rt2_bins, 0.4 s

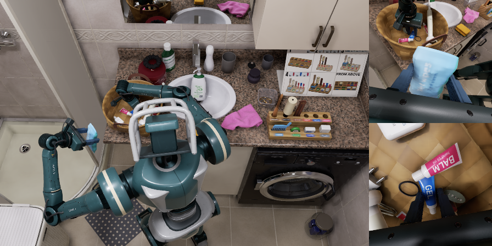R 564 -68 902, 0 -19 -98, 98 18 -4, 28. L 397 200 1086, 14 -77 -62, -98 -18 0, 61. Base. Camera -460 182 2327, 48 -25 -84, -49 -87 -2

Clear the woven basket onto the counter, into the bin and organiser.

0 130 128 126 128 128 128 189 128 128 128 128 128 128 118 128 128 128
